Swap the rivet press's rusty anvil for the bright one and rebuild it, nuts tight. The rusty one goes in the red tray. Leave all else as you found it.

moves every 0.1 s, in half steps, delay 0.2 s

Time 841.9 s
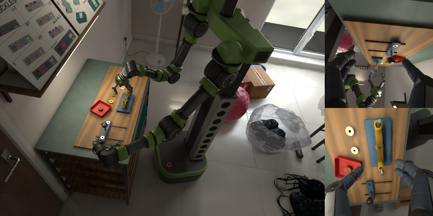C549 R461757497502600497599497488072t500455646i512544646m488544646e543742536 L450766406510570571401500514107t500563645i512439646m488439647e535724411

R466504415
R462508404
R457514392500500502500
R453516383
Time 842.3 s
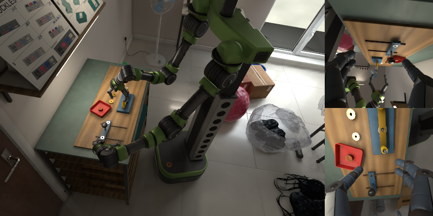C549 R455756483502600499599498487073t500455646i512544646m488544646e535737527 L450766406510570571401500514107t500563645i512439646m488439647e535724411

R452518377501502504500
R452520379
R456522389
R464526405
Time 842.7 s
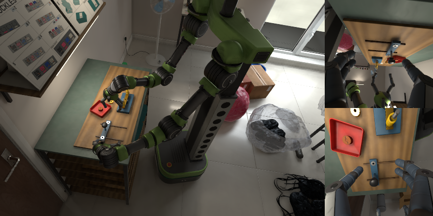C549 R447758464501600500599499486073t500455646i512544646m488544646e527728516 L450766406510570571401500514107t500563645i512439646m488439647e535724411

R472530426
R482532453
R491530477
R498520492
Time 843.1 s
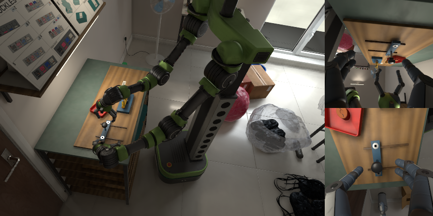C549 R440763446501600500599499486073t500455646i512544646m488544646e520716504 L450766406510570571401500514107t500563645i512439646m488439647e535724411

R502510500
hold
R503500504500500500500
hold
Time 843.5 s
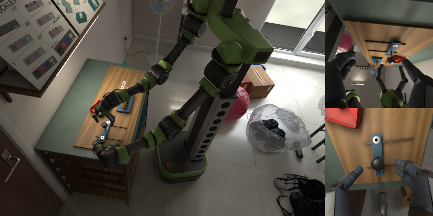C549 R439767443500600500599500486073t500455646i512544646m488544646e518713502 L450766406510570571401500514107t500563645i512439646m488439647e535725411

hold
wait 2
R500510502t500505500i500495500m500495500
R500526502
R498552502t500505500i500495500m500495500
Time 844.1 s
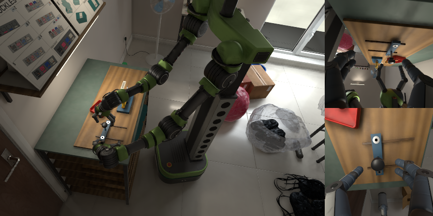C549 R439767443500600500599500486073t500455646i512544646m488544646e518713502 L450766406510570571401500514107t500563645i512439646m488439647e535724411

R499572504t500505500i500495500m500495500
R499586504t500505500i500495500m500495500
R501586504t500505500i500495500m500495500
R503570504t500505500i500495500m500495500
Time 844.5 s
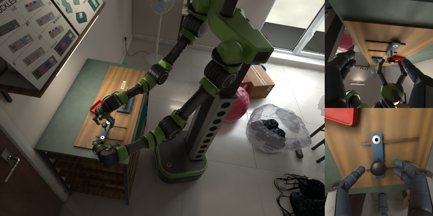C549 R438775443501600500599499486062t500460646i512539646m488539646e517712501 L450766406510570571401500514107t500563645i512439646m488439647e535724411

R505550503t500505500i500495500m500495500
R505526503t500505500i500495500m500495500
Rt500505500i500495500m500495500
Rt500505500i500495500m500495500
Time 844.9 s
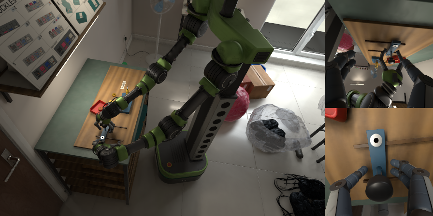C549 R438788443501600500599499486050t500466646i512533646m488533646e515708499 L450766406510570571401500514107t500563645i512439646m488439647e535725411

Rt500506500i500495500m500495500
Rt500506500i500495500m500495500
Rt500506500i500495500m500495500
Rt500506500i500495500m500495500
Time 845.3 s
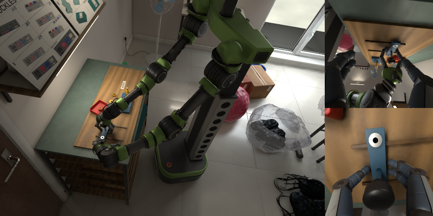C549 R438789443500600500599500486038t500473646i512528646m488527646e515707499 L450766406510570571401500514107t500563645i512439646m488439647e535725411

Rt500501500i500495500m500495500
Rt500502499i500499500m500499500
Rt500511496i500494498m500494498
Rt500520493i500487496m500487496
Rt500525489i500483494m500482494
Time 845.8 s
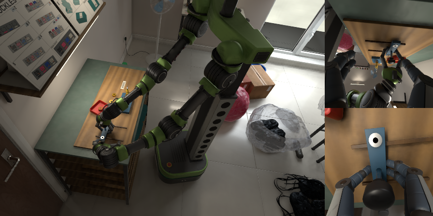C549 R438789443500600500599500486029t500477646i512523647m488523647e515707499 L450766406510570571401500514107t500563645i512439646m488439647e535724411

Ri500482494
Rt500523490m500481494
Rm500481493
hold
R505494505
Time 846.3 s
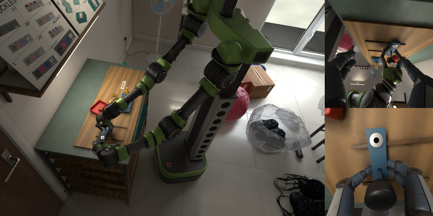C549 R438789443501600500599499486026t500479645i512523646m488522646e515707499 L450766406510570571401500514107t500563645i512439646m488439647e535725411

hold
hold
R503494505
hold
hold
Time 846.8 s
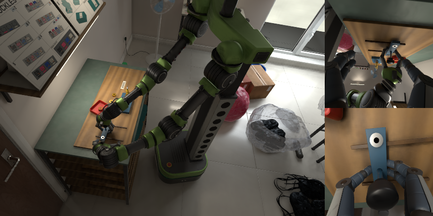C549 R438789443501600500599499486026t500479645i512523646m488522646e515708499 L450766406510570571401500514107t500563645i512439646m488439647e535725411

hold
R503480504
R503462504
R503438504
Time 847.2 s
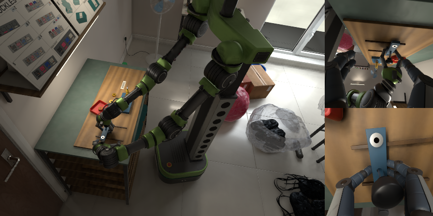C549 R438789443501600500599499486026t500480645i512523646m488522646e515708499 L450766406510570571401500514107t500563645i512439646m488439647e535725411

R506422507t500522491i500481493
R511414524
R520414547
R532420577
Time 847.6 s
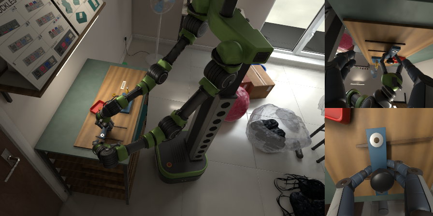C549 R438782443500600500599500486026t500479645i512523647m488522646e517712501 L450766406510570571401500514107t500563645i512439646m488439647e535725411

R543426599
R549430617
R552432622
R552432624
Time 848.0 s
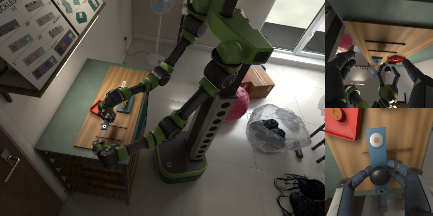C549 R442769453500600500599500486026t500479645i512523646m488522646e524723510 L450766406510570571401500514107t500563645i512439646m488439647e535725411

R552434624
R552436624502498500500
R553440626
R551452626
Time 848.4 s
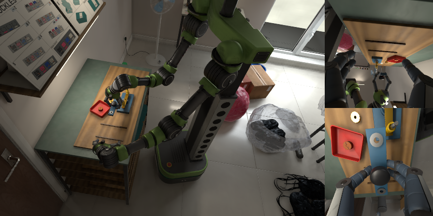C549 R451758473500600500599500486026t500479645i512523646m488522646e532734522 L450766406510570571401500514107t500563645i512439646m488439647e535724411

R550470624
R545496609
R537516588
R524526556
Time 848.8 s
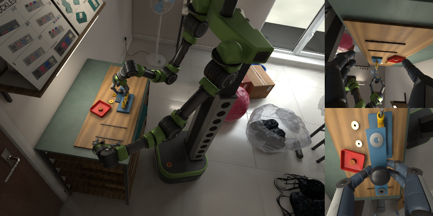C549 R459750494500600500599500487026t500479645i512523646m488522646e539740532 L450766406510570571401500514107t500563645i512439646m488439647e535724411

R512528530
R506520511
hold
hold
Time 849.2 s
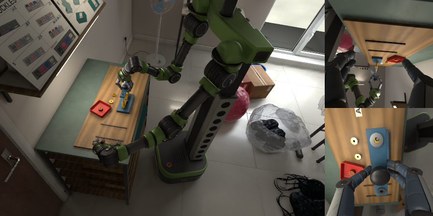C549 R464754505500600500599500487026t500479645i512523646m488522646e546743539 L450766406510570571401500514107t500563645i512439646m488439647e535724411

hold
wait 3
R500498500
hold
hold
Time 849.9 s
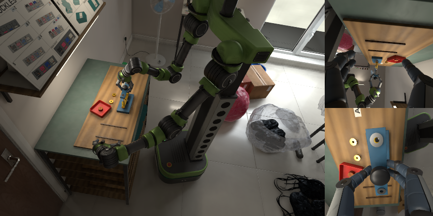C549 R464756506500600501599500486026t500479645i512523647m488522646e547744540 L450766406510570571401500514107t500563645i512439646m488439647e535724411

Rt500521492i500480493m500480493
hold
hold
R503506504500498498500
